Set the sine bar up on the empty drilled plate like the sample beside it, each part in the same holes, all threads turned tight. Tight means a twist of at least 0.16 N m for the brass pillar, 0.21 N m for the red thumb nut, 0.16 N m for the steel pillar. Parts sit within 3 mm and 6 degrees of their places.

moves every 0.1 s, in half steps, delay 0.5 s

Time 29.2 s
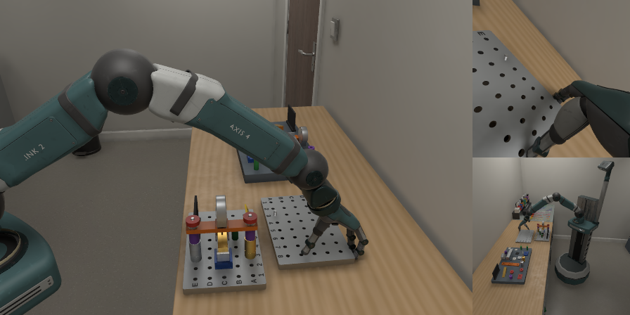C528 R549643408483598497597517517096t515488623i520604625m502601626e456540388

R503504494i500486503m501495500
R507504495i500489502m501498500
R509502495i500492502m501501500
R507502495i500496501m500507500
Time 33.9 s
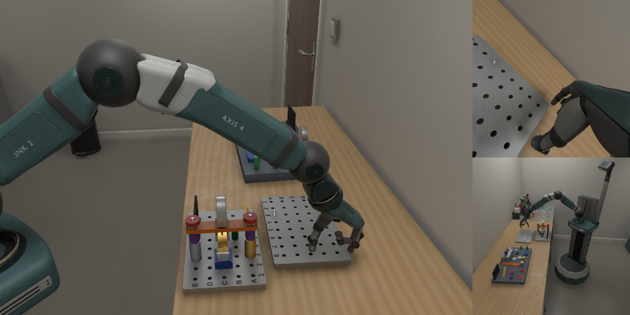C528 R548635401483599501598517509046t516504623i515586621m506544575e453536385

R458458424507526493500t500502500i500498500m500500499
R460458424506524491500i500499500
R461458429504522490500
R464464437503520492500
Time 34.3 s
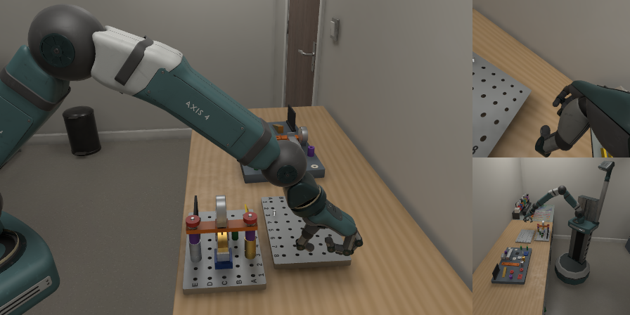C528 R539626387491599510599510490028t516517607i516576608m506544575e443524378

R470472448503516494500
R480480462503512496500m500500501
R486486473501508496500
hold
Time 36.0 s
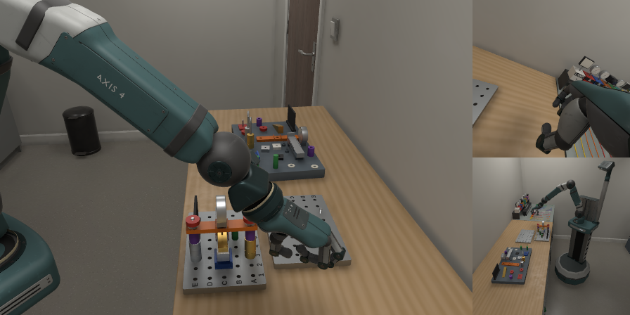C528 R525610368507598518594500466024t516520607i516574607m506544575e421509372

B500500580
B500500578
B500500576
B500500570
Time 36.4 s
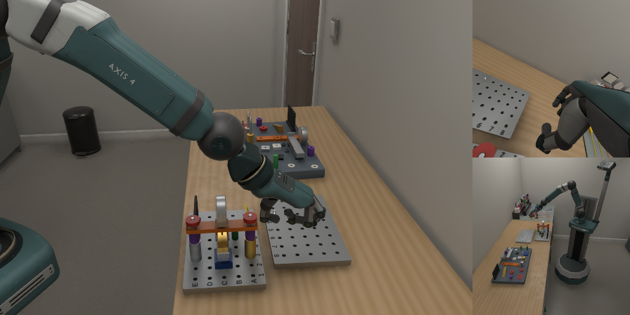C528 R522610394503598519599500483024t516520607i516574607m506544575e419509380

B500500564
B500500555
B500500545
R500500500 B500500533
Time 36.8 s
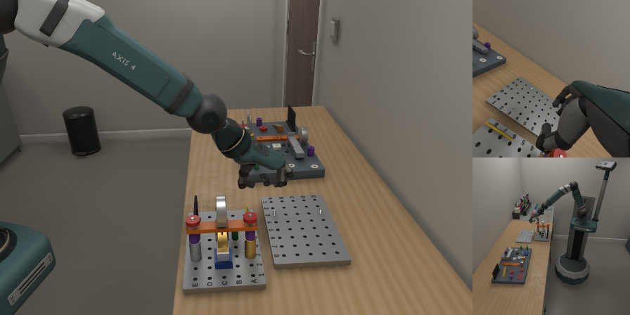C528 R511610427499598519600500506024t516520607i516574607m506544575e414509389

B500500521
R502500499
B504500501
B511500499
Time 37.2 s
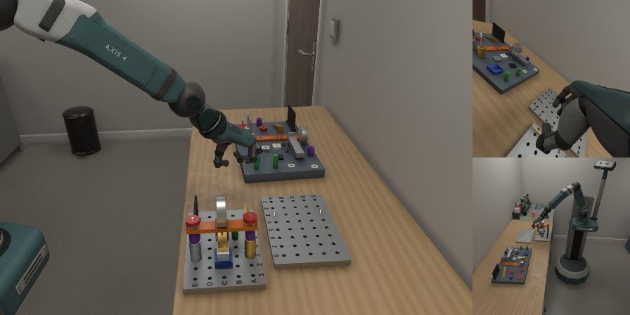C528 R497610451495598518597500525024t516520607i516574607m506544575e408509396

B519500499
B526500498
B534500498
B540500497
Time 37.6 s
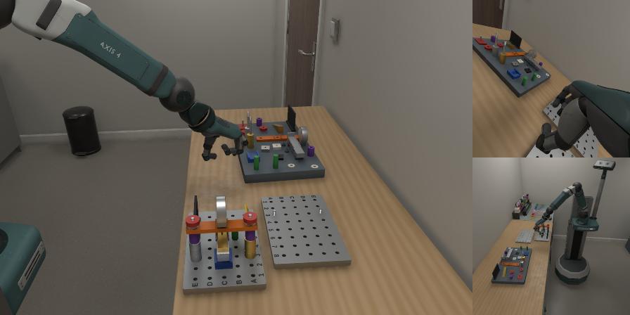C528 R490610459494598518595500532024t516520607i516574607m506544575e406509398

B547500497
B553500497
B558500497
B563500497
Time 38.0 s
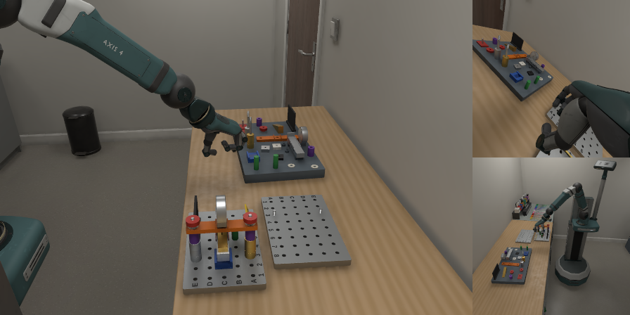C528 R490610466494598518595500532024t516520607i516574607m506544575e406509405

B567500496
B570500496
B571500496
B573500496
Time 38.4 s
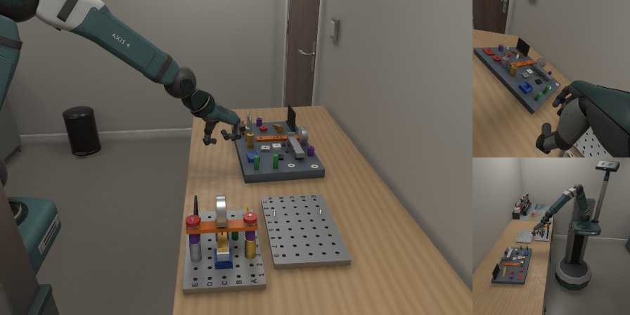C528 R489610484494598518595500531024t516520607i516574607m506544575e404509424

B574500496
R500500500 B574499496
B572499496
B570500497
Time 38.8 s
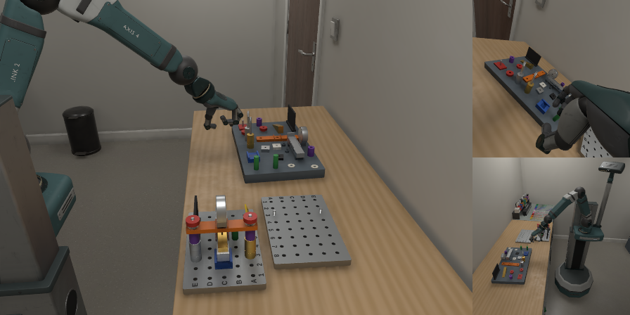C528 R488610511495598518595500530024t516520607i516574607m506544575e402509451

B567500499
B563500497
B559500497
B555500497
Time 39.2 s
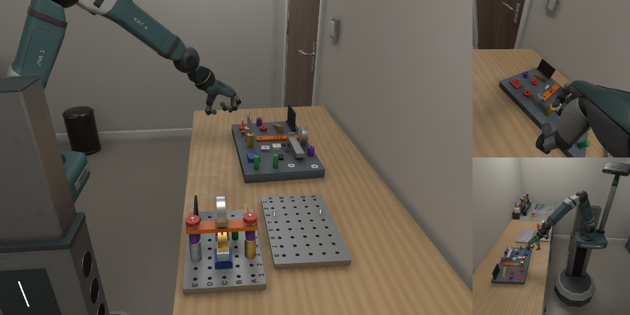C528 R487610540495598518596500529024t516520607i516574607m506544575e401509482

B549500497
B542500497
B535500498
B528500499
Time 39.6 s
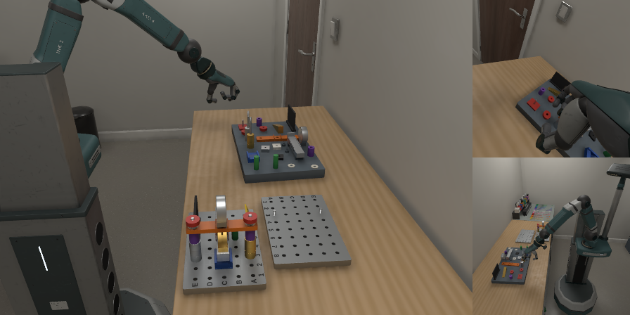C528 R486610568495598518596500528024t516520607i516574607m506544575e400509510

B521500499
B513500499
hold
hold
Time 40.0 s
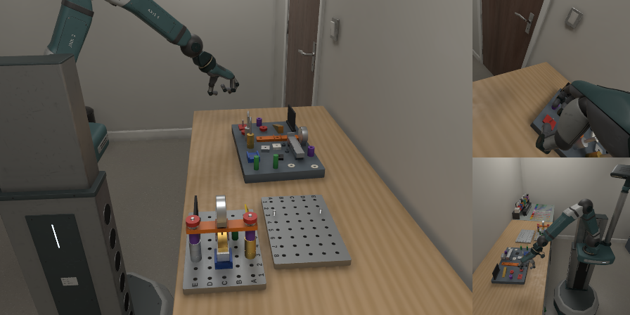C528 R486610588495598518596500527024t516520607i516574607m506544575e399509531

hold
hold
hold
hold
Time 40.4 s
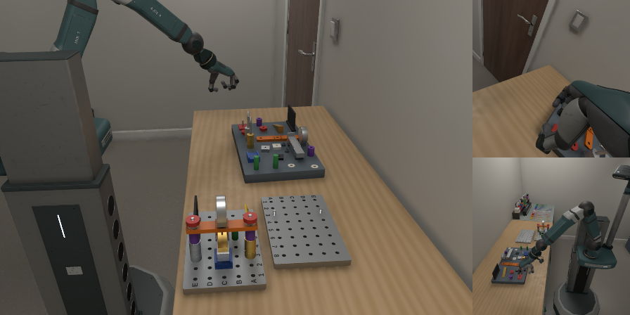C528 R486610597495598518596500527024t516520607i516574607m506544575e399509541

hold
R509506492500502500500
R519514482500506500500
R532526470500508500500
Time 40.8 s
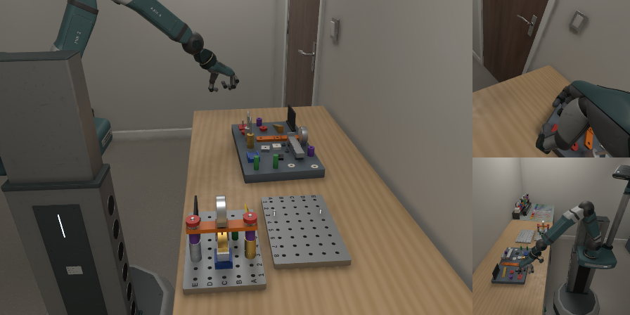C528 R486610597495598518596500527024t516520607i516574607m506544575e399509541

R544534459500512500500
R556542449500514500500
R562548443500516500500
R555554450501514499500
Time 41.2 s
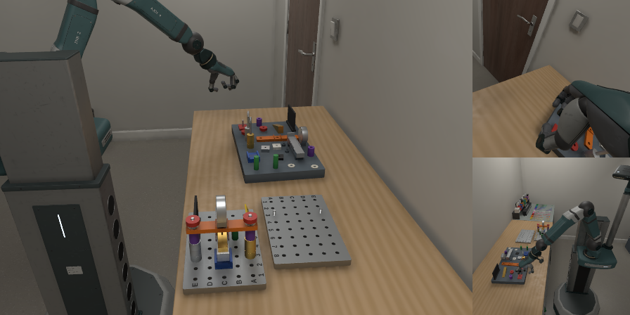C528 R487611597495598518596500526024t516520607i516574607m506544575e399509541

R541554462501510499500
R524548476
R510540488
R502528496
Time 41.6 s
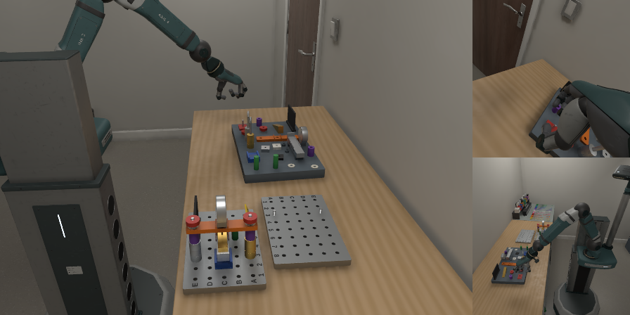C528 R495618589496598519598500519024t516520607i516574607m506544575e406513541

R500514497500500500500
R499506499
R500502500
hold
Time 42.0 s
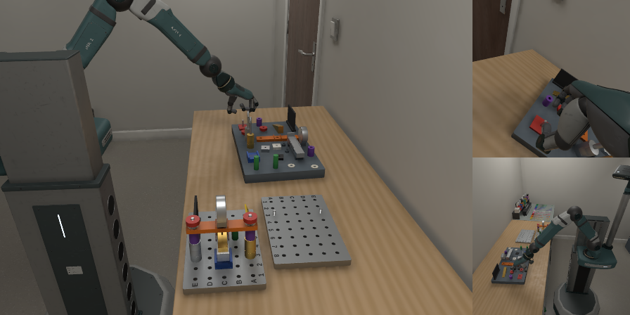C528 R504629581498598519599500511024t516520607i516574607m506544575e416519541

hold
hold
R499508499
R500516500
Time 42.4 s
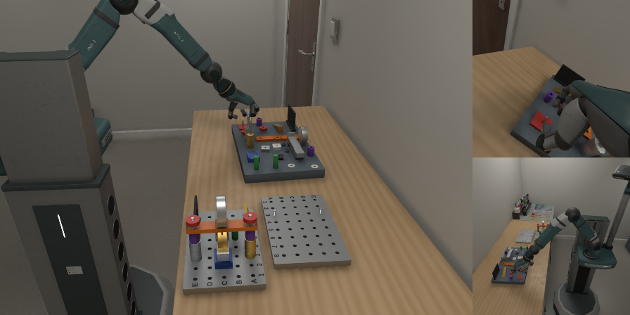C528 R504633581498598519599500511024t516520607i516574607m506544575e418521542

R500520500
R500518500
R500518500
R500520500
R500520500
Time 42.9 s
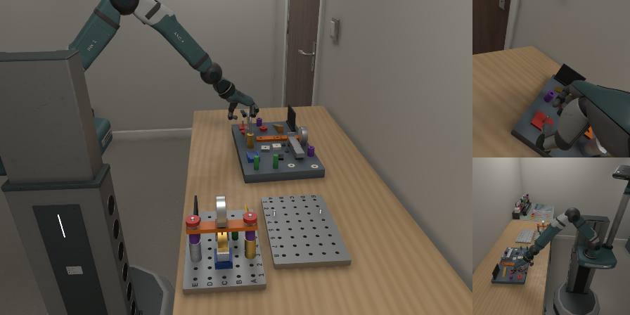C528 R504634581498598519599500511024t516520607i516574607m506544575e418521542

R500518500
R500518500
R500516500
R500510500
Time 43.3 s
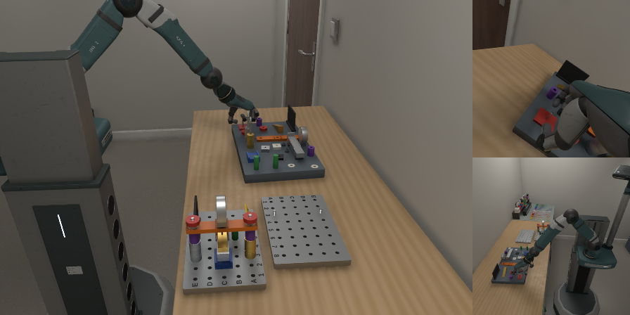C528 R504638581498598519599500511024t516520607i516574607m506544575e420523543

hold
hold
Rt501504500i501495500
hold
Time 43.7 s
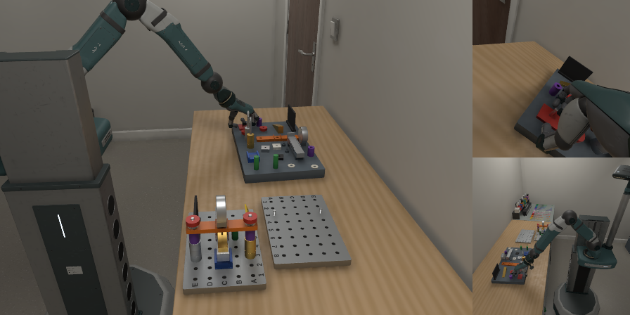C528 R504642581498598519599500511024t516520607i516574607m506544575e422525543

Ri500495500
Rt500503500i500495500
Ri500495500
Rt499499500i500499500m500500499
Rt500501499i501498499m500500498
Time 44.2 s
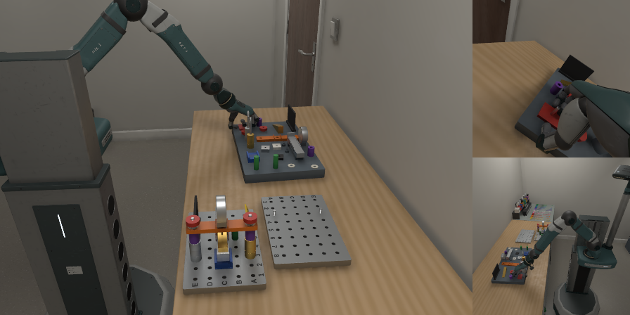C528 R504643581498598519599500511023t516520607i517573607m506544575e423526544

Rt500504498i501496498m500500497
R500498500m500500497
R500490500t501506499i501494498m500500497
R500480500m500500497
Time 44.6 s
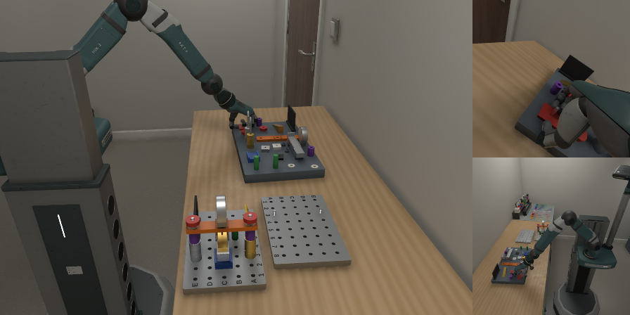C528 R504643581498598519599500511017t517524607i517567608m506544575e423526544

R504468499m500500497
R511458498m500500497
R534452496500502500500m500500497
R558454493500506500500
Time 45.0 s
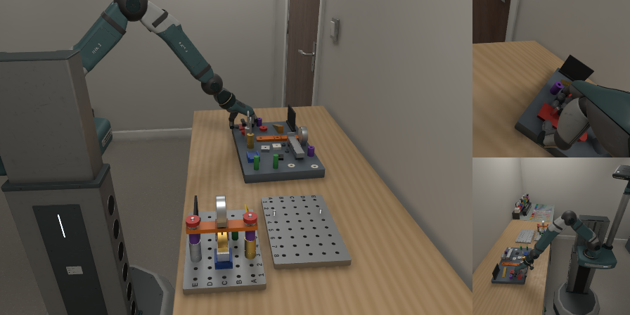C528 R504643581498598519599500511016t517524606i518567608m506544572e423525544

R578466491500506500500t500505498m500500497
R585476490500506500500
R577482489501506499500
R565486491501506499500m500501498
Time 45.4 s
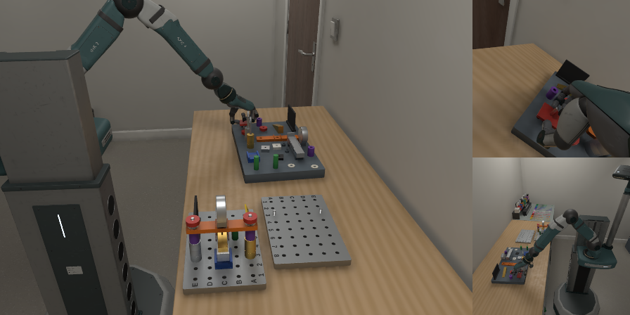C528 R506637580498598519599500511016t518525607i518567608m506544568e420523542

R547490492
R531494493
R516496496
hold
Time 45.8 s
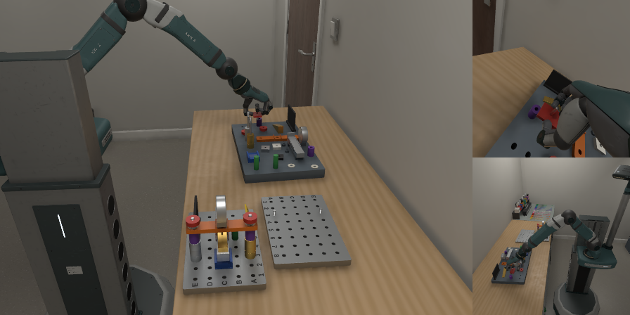C528 R520629579499598519600500507016t518525607i518567608m506544564e425526541

hold
hold
B498500500
R500500500500500500500 B494500500
